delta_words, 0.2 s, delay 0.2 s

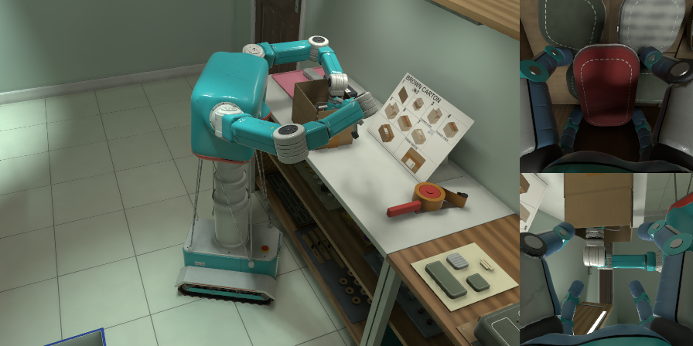R 327 831 1432, -8 58 81, -75 -57 34, 85, tips 0 -49 123, 49 0 123, 0 49 123, -49 0 123. L 339 1064 1706, 0 100 0, -89 0 45, 89, tips 0 52 124, 51 0 123, 0 -50 124, -53 0 124. Base. Camera 1112, 1 61 79, 100 -2 0

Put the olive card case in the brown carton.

R right 0 open 1t500500500i500500500m500500500r500500500 L up 6 open 8t500503500i504500500m500495500r498500500 B500500500
